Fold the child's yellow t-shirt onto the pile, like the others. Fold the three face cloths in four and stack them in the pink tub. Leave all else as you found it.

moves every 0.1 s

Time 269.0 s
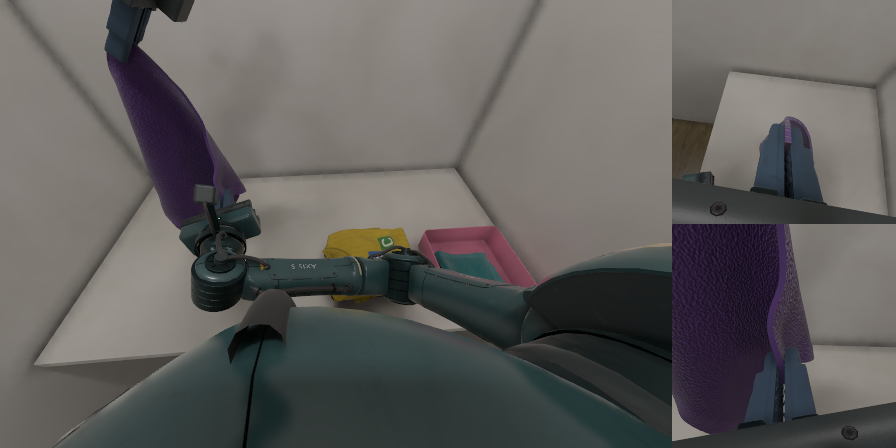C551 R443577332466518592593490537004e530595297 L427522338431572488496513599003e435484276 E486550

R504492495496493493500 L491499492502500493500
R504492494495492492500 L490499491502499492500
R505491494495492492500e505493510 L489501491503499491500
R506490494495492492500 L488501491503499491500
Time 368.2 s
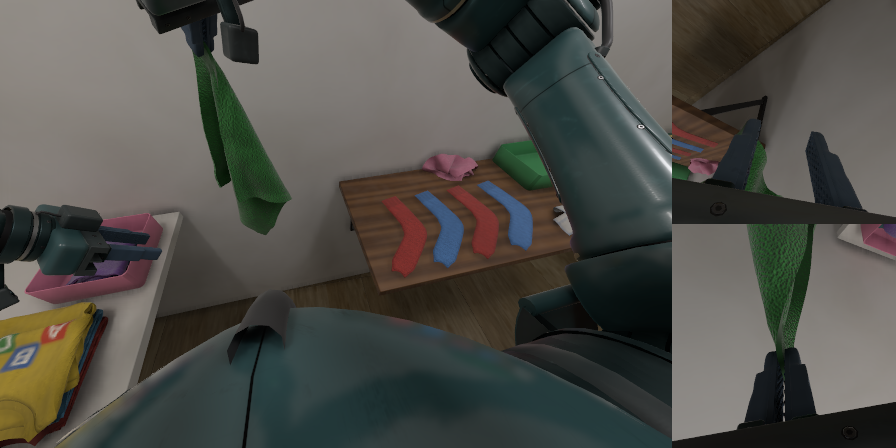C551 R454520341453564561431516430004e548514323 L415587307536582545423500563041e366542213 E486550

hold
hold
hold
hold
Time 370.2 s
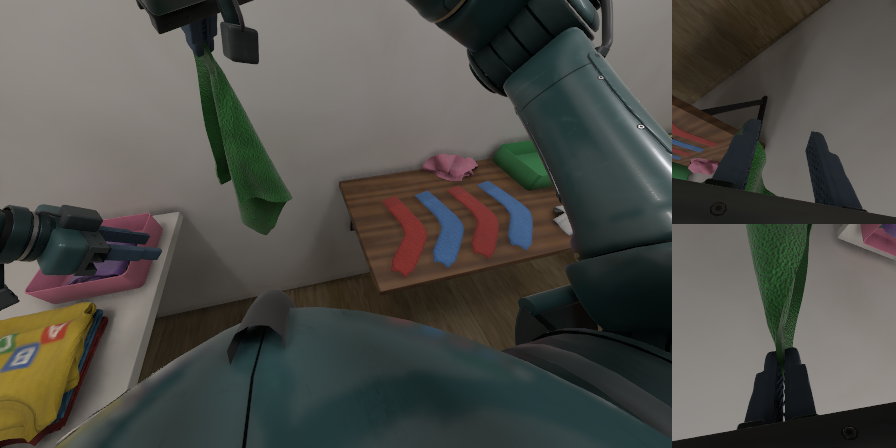C551 R454520341453564561431516430004e548514323 L415587307536582545423500563041e366542213 E486550

hold
hold
hold
hold
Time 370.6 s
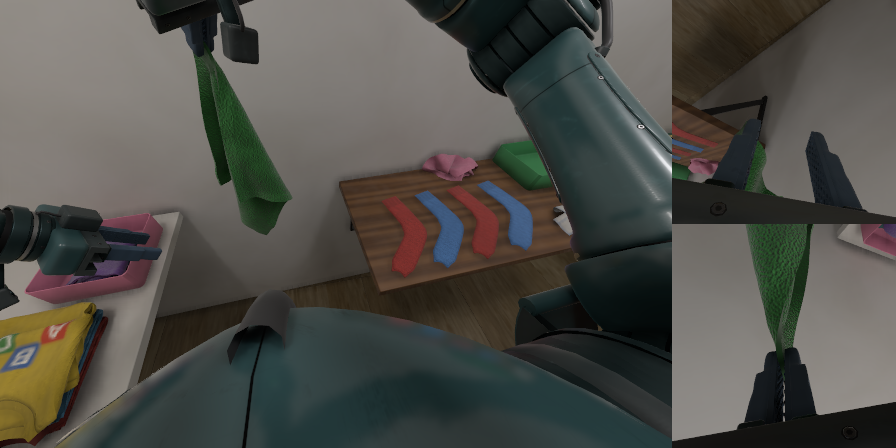C551 R454520341453564561431516430004e548514323 L415587307536582545423500563041e366542213 E486550

hold
hold
hold
hold
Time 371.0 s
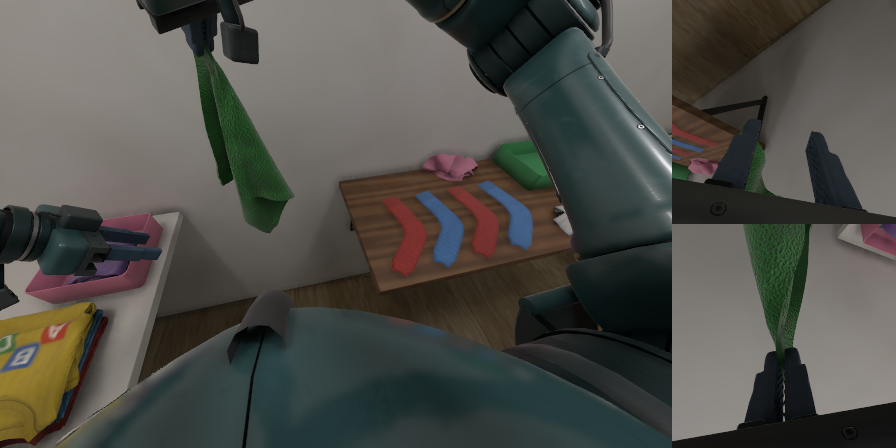C551 R454520341453564561431516430004e548514323 L415587307536582545423500563041e366542213 E486550

R500499502 L510500506502499499500
R500499504 L520498511504499498500
R501500506 L524498514504499497500
R501500507 L523497514504498497500
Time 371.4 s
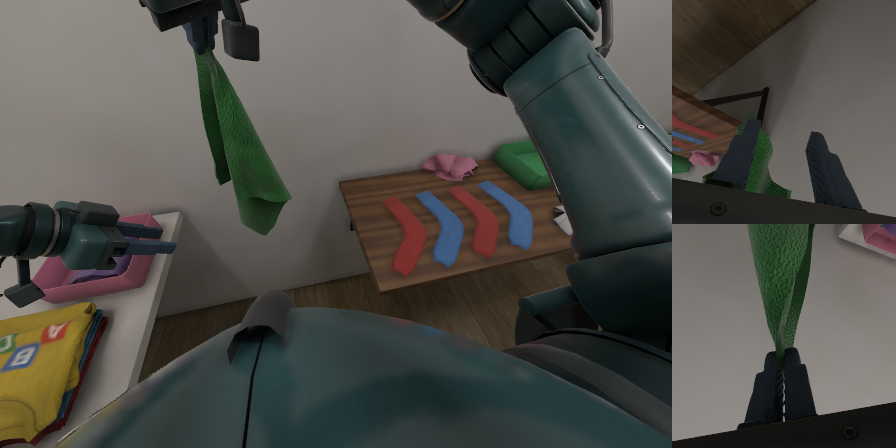C551 R454520342453564561431516430004e548514323 L421586311537579548422499562041e365544218 E486550

R501500508 L522497513504498497500
R501499508 L521497512504498498500e501505517
R501499509 L520497512504498498500e500503515
R501499509 L519497512505498497500
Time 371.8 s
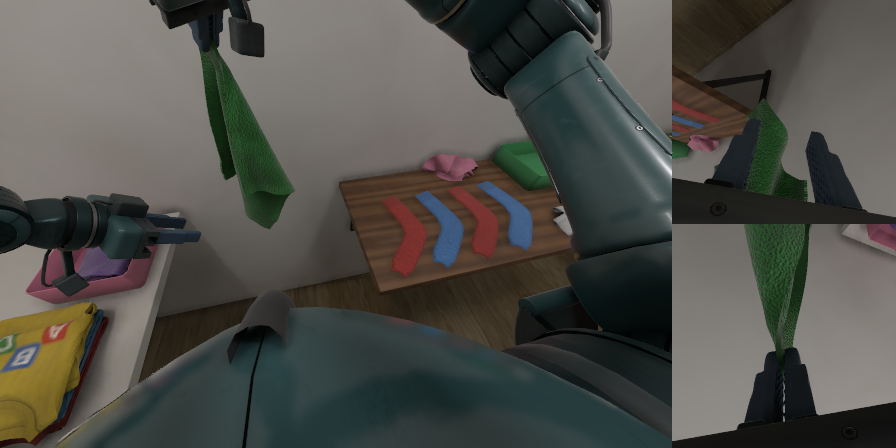C551 R455520346453564561431516430004e548515323 L430585316539575554420498560041e366547225 E486550

R501500510 L518497511504498497500
R501499510 L517496510504499498500
R502499510 L516496509505499498500
R502499510 L514497508505498497500
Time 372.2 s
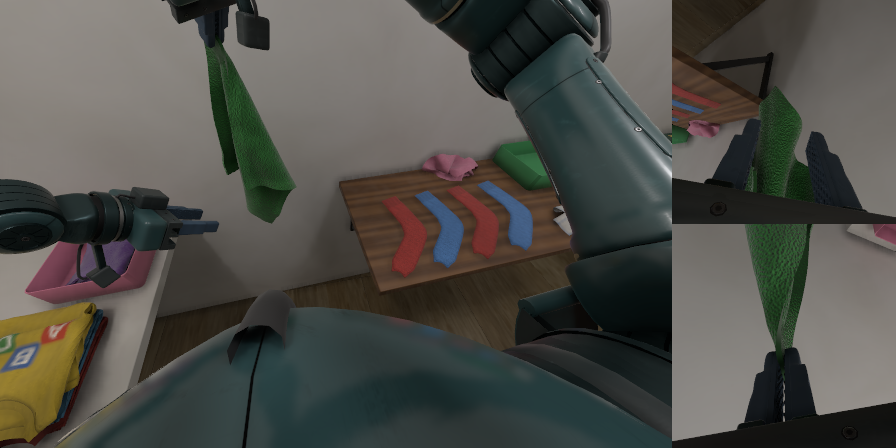C551 R455520350453564560431516430004e549516323 L438584321540570560418497558041e367549231 E486550

R501499510 L513496508506497496500
R501499510 L512496508508496495500
R501499510 L512495508509496495500
R501499510 L512495507510496495500
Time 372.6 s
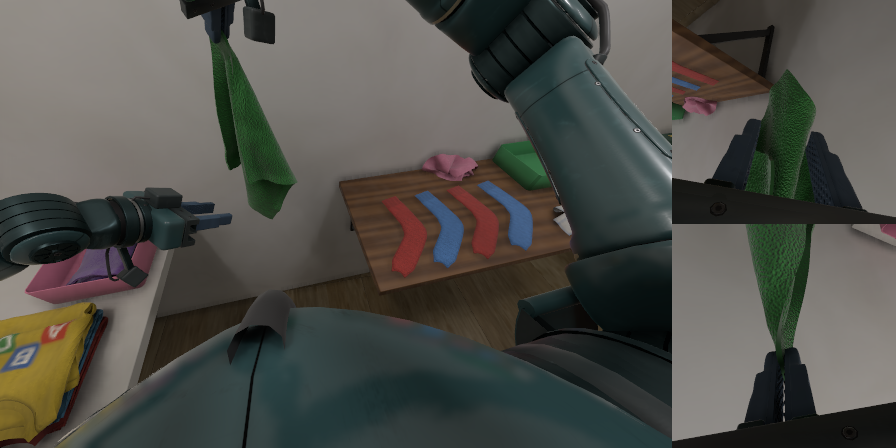C551 R456519354453564560431516429004e549516324 L443582324541560569415497553041e368552233 E486550

R501500510 L511495507510496495500
R501500509 L511494507510497494500
R501499509 L510493507510497494500
R501499508 L509494507509496494500
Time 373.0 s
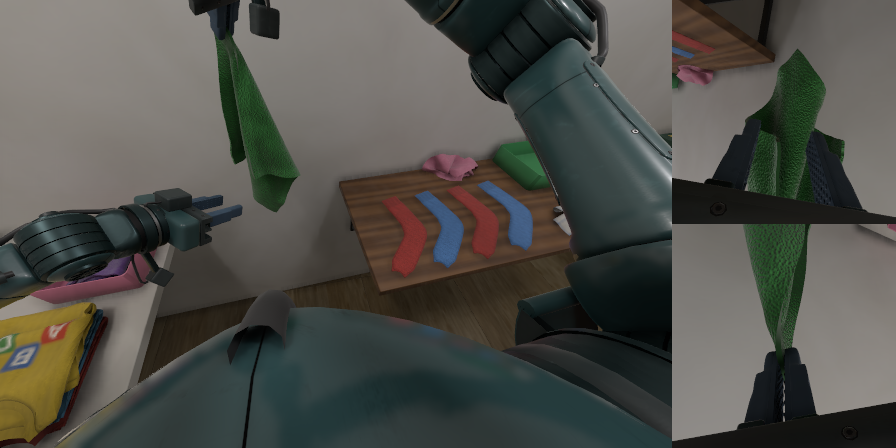C551 R456519359453564561431516430004e549517324 L448579327541546579412496548041e369558234 E486550

R500500507 L509494506509496495500
R500500507 L508494506509496495500
R500500506 L508494505510496494500
R501499505 L507494504510496494500
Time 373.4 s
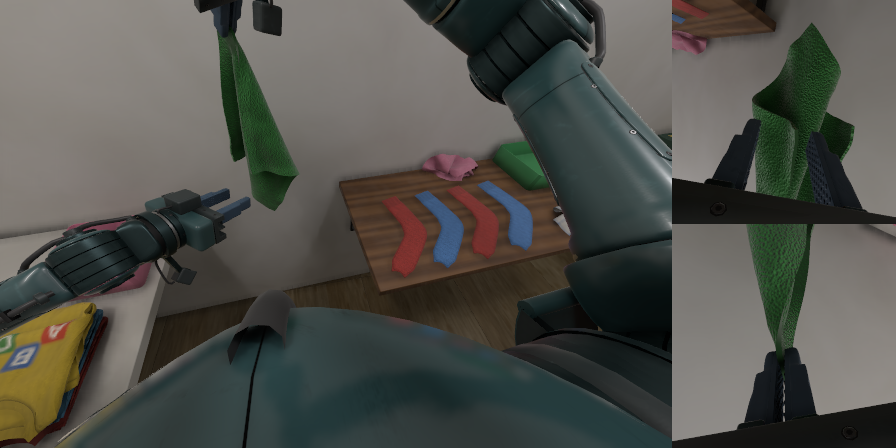C551 R456519361453564560431516429004e549517324 L451577330539531586409498542041e372566235 E486550

L506494504510496495500
L505494504509496495500
R500500500 L504494503509496495500
L502493502509496495500e511520495
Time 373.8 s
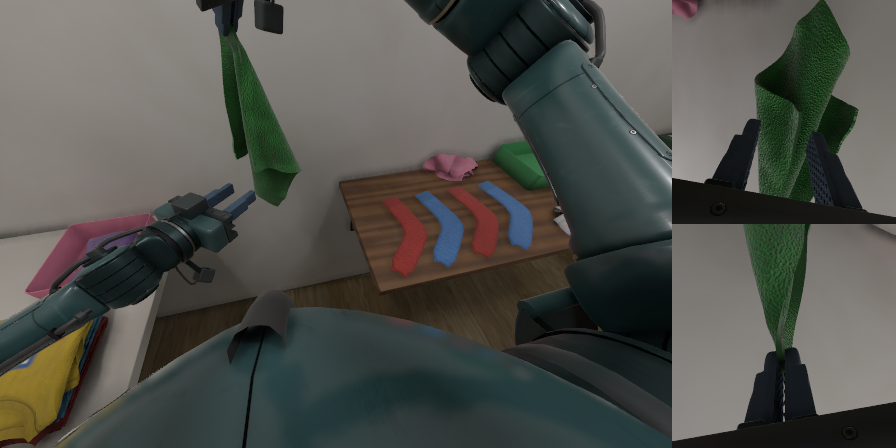C551 R456519362453564560431516429004e549517324 L453574332536516592407499536041e377576234 E486550

L501496501506497497500e507512497
hold
hold
hold
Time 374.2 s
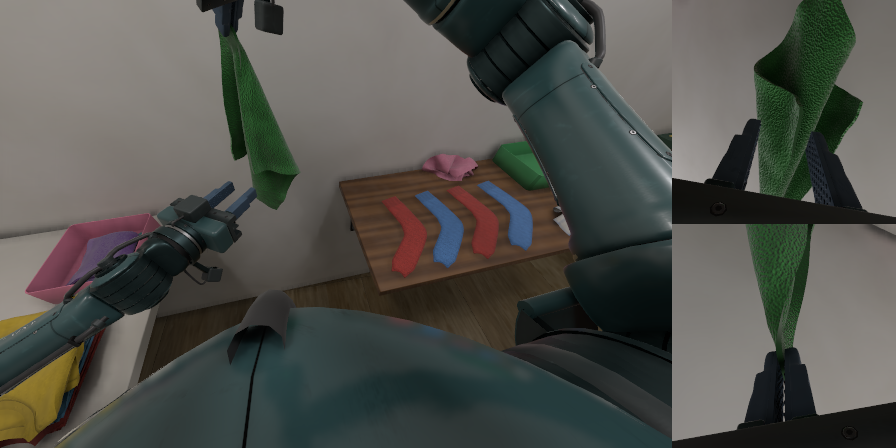C551 R456519362453564561431516429004e549517324 L454573332534510594406500534041e378579233 E486550

hold
hold
hold
hold
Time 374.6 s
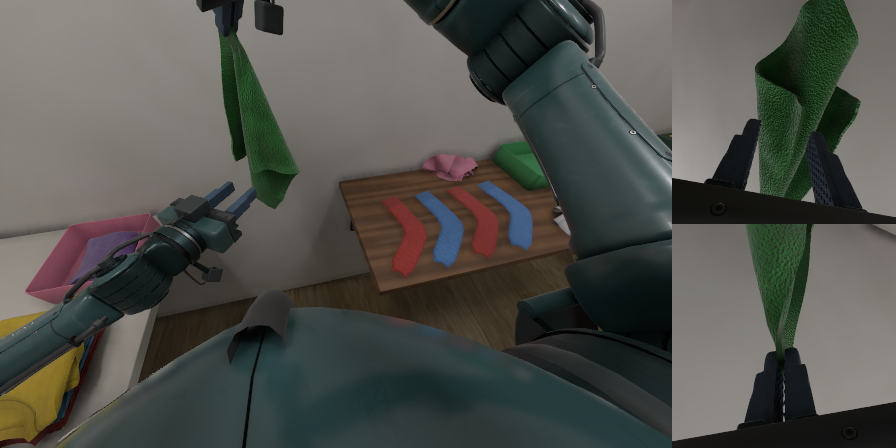C551 R456519362453564561431516429004e549517324 L454573332534511594406500534041e378579233 E486550

hold
hold
hold
hold
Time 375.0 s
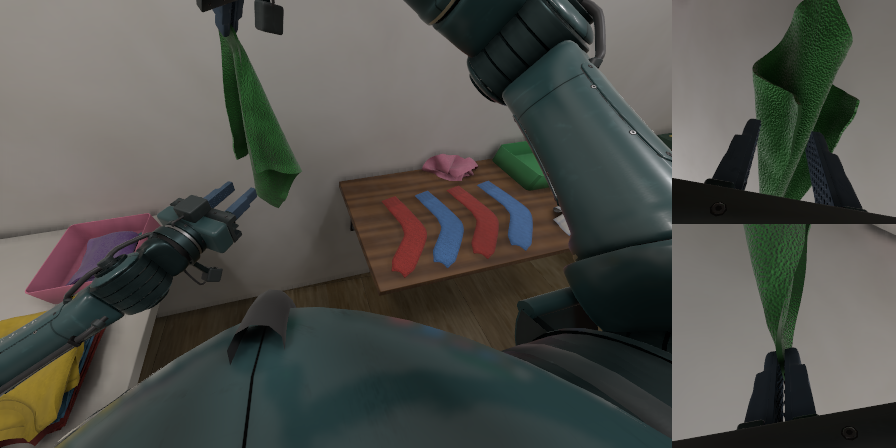C551 R456519362453564561431516430004e549517324 L454573332534511594406500534041e378579233 E486550

hold
hold
hold
hold
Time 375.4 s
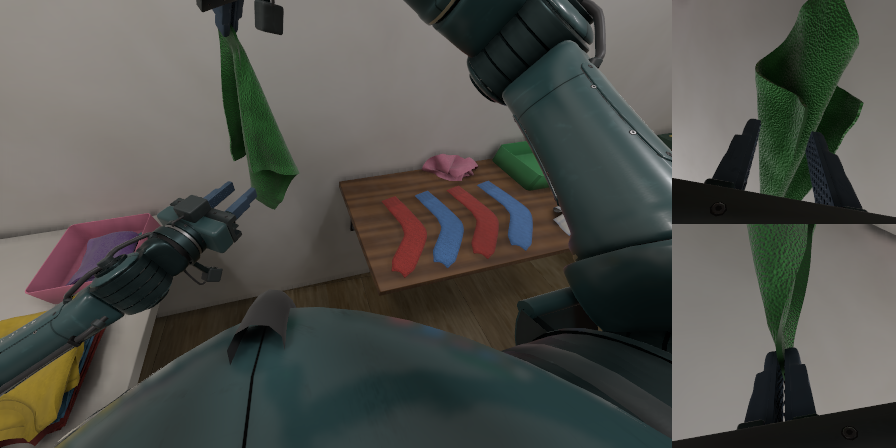C551 R456519362453564561431516429004e549517324 L454573332534511594406500534041e378579233 E486550

hold
hold
hold
hold
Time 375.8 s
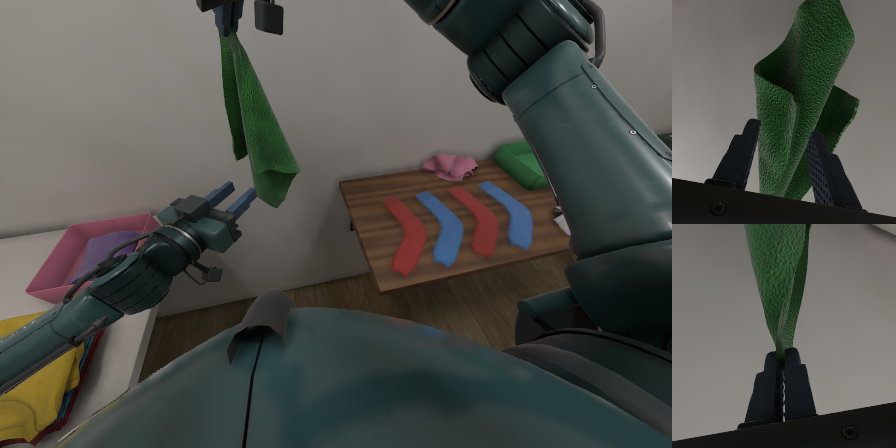C551 R456519362453564561431516429004e549517324 L454573332534511594406500534041e378579233 E486550

hold
hold
hold
hold
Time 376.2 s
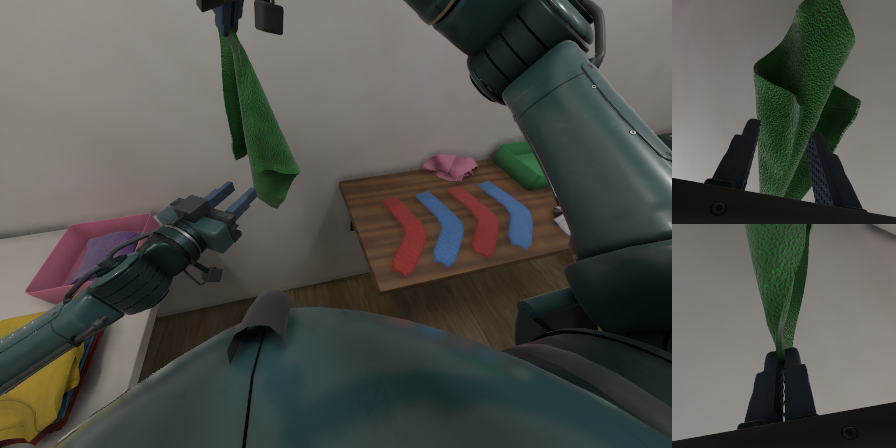C551 R456519362453564561431516429004e549517324 L454573332534511594406500534041e378579233 E486550

hold
hold
hold
hold
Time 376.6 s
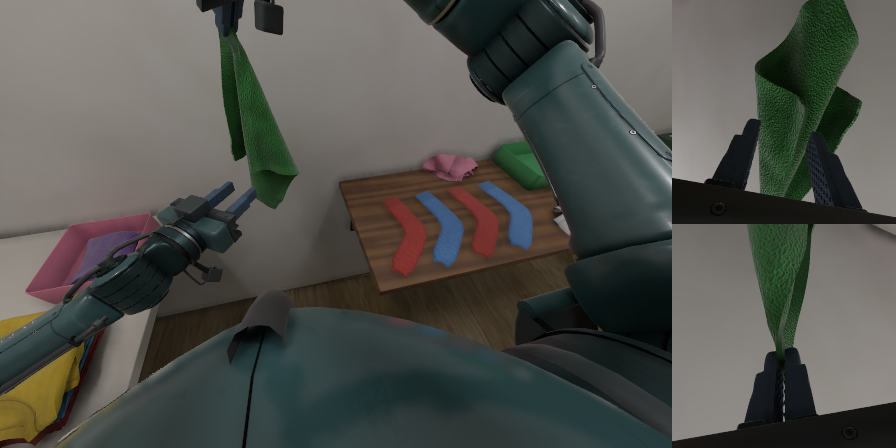C551 R456519362453564561431516429004e549517324 L454573332534511594406500534041e378579233 E486550

hold
hold
hold
hold
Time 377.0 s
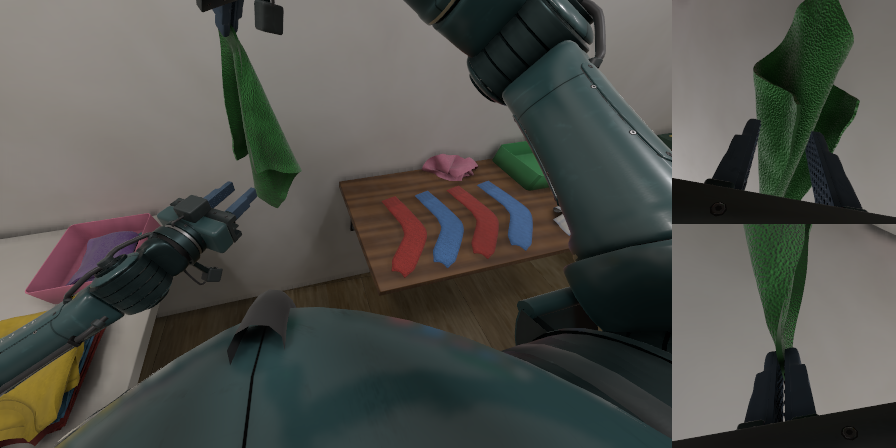C551 R456519362453564561431516429004e549517324 L454573332534511594406500534041e378579233 E486550

L499500509501502499500
L497501518501505499497
L496501521501506499500
L497501519502506500500
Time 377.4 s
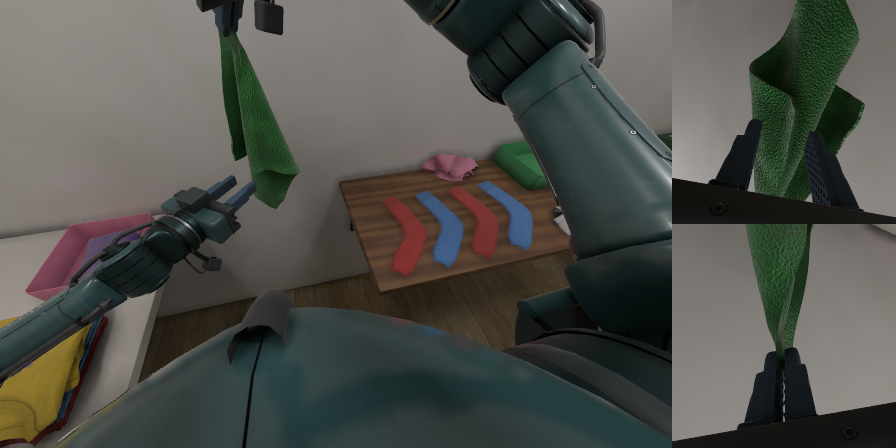C551 R456519362453564561431516430004e549517324 L453574338539509592408501539038e378578235 E486550

L499501516502505500500
L499501515501505499500
L499501514
L500501513500501500500
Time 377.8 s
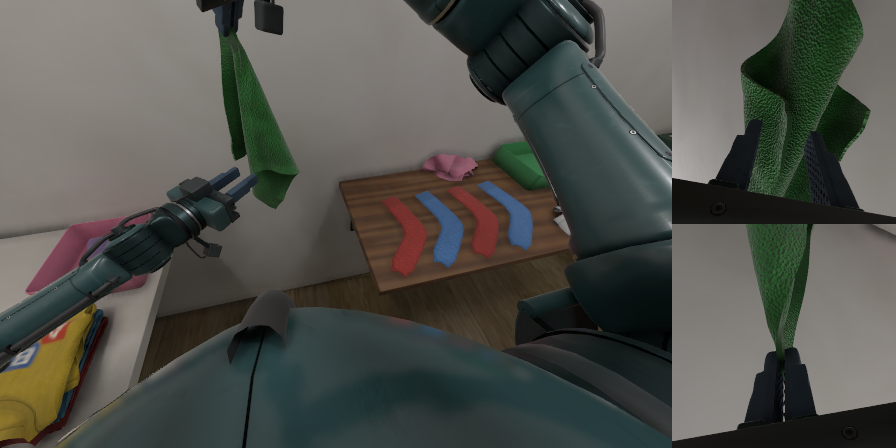C551 R456519362453564561431516430004e549517324 L452574344545507589411501545038e378576239 E486550

L502501512
L503500512
L504501512
L505501511
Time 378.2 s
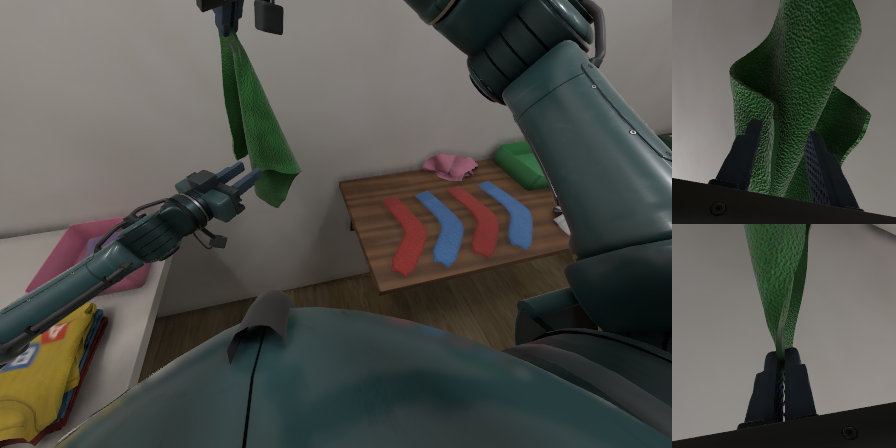C551 R456519362453564561431516430004e549517324 L453574350545507589411500545038e380577244 E486550

L507501510
L507501509
L508500508
L508501506
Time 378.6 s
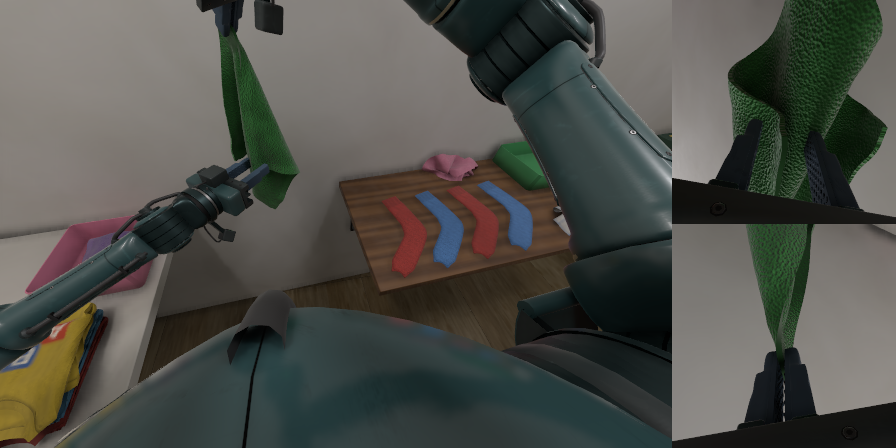C551 R456519362453564561431516430004e549517324 L456575354545507589411500545038e382578248 E486550

L506500504
L502500501
hold
hold
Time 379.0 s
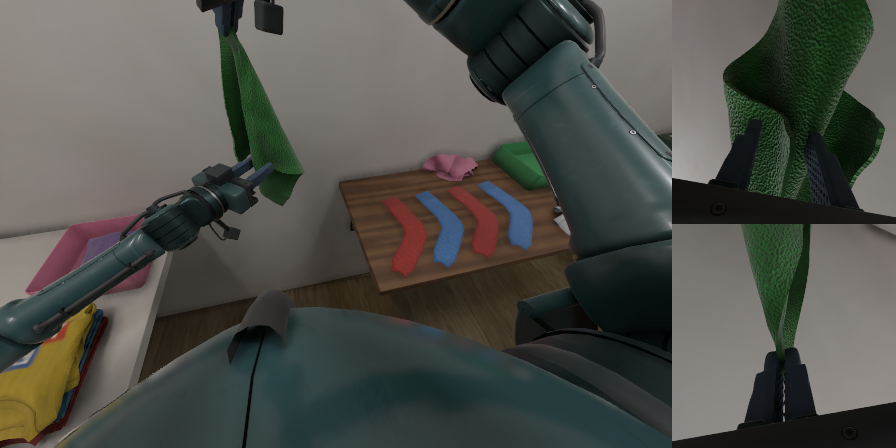C551 R456519362453564561431516429004e549517324 L458575355545507589411500545038e384579250 E486550

hold
hold
hold
hold
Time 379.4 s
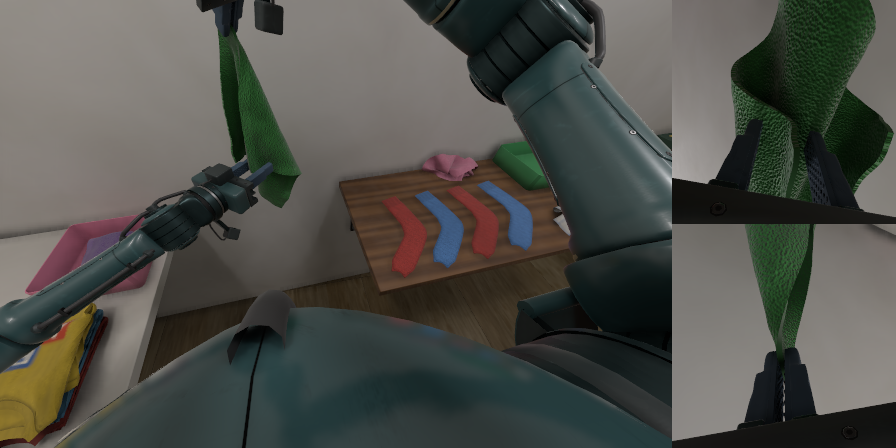C551 R456519362453564561431516429004e549517324 L458575355545507589411500545038e384579250 E486550

hold
hold
hold
L500500500500500500486
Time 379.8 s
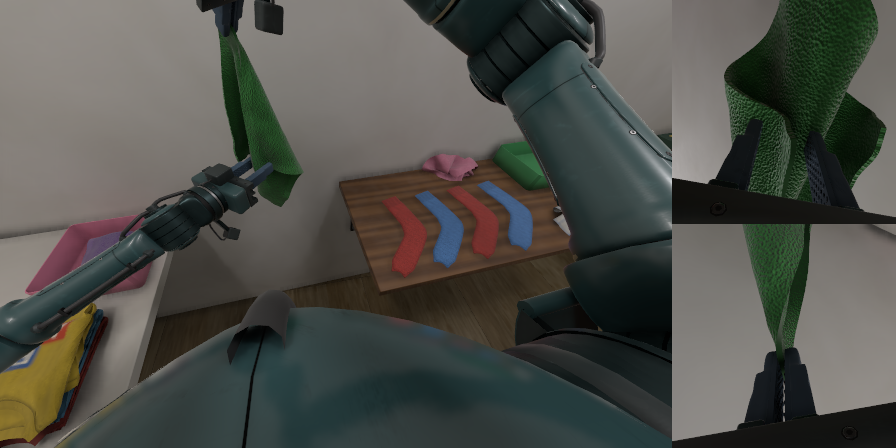C551 R456519362453564561431516429004e549517324 L458575355545507589411500545038e384579250 E486550

L499500501500500500475
hold
hold
L499500500500500500491
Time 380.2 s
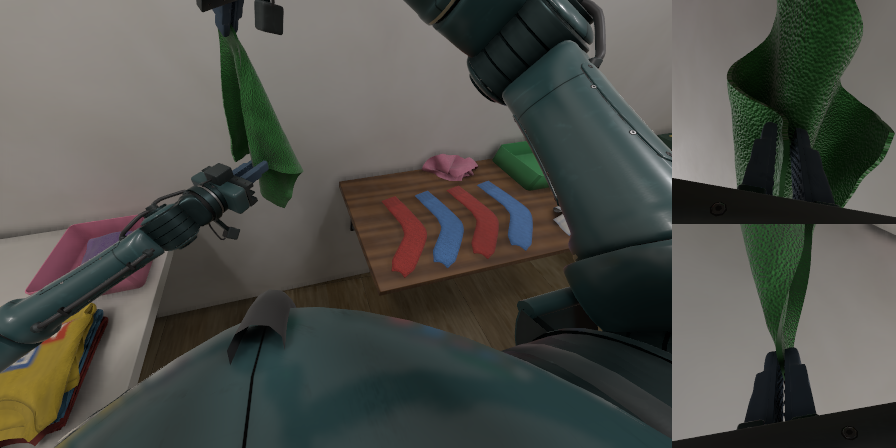C551 R456519362453564561431516429004e549517324 L458575355545507589411500545014e383578250 E486550

L499500500500500500494
hold
L500500500500500500495
hold
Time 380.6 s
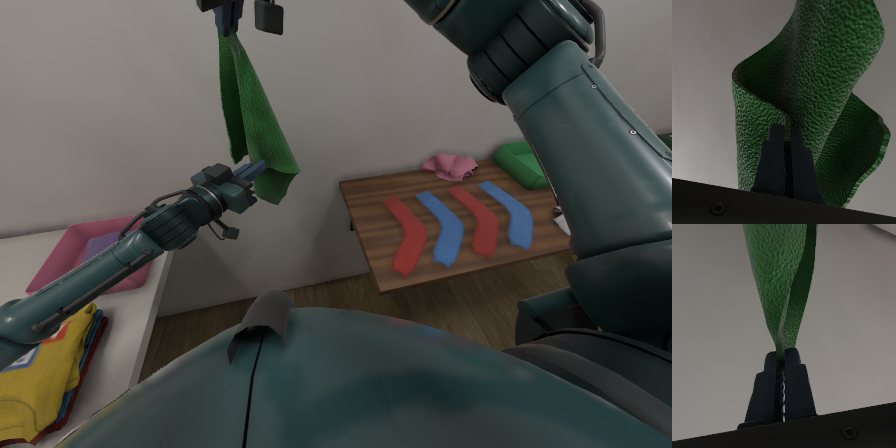C551 R456519362453564561431516429004e549517324 L457575355545507589411500545003e383578250 E486550

hold
hold
hold
hold
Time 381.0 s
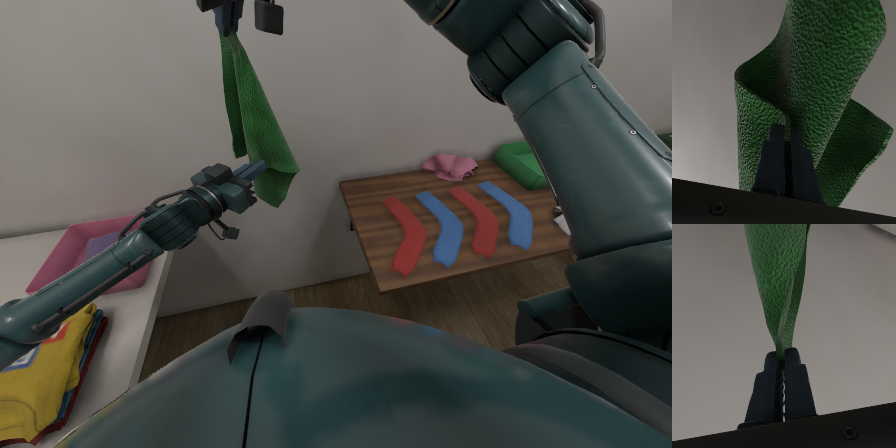C551 R456519362453564561431516429004e549517324 L457575355545507589411500545003e383578250 E486550

hold
hold
hold
hold
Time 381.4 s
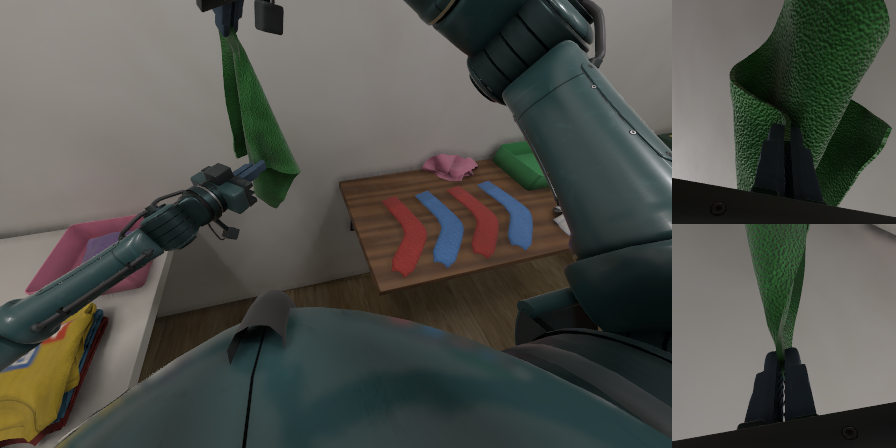C551 R456519362453564561431516429004e549517324 L457575355545507589411500545003e383578250 E486550

hold
hold
hold
hold
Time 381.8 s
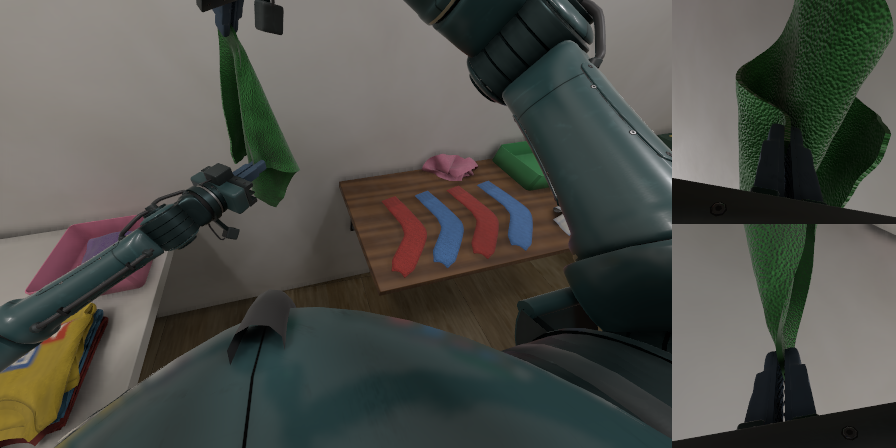C551 R456519362453564561431516429004e549517324 L457575355545507589411500545003e383578250 E486550

hold
hold
hold
hold
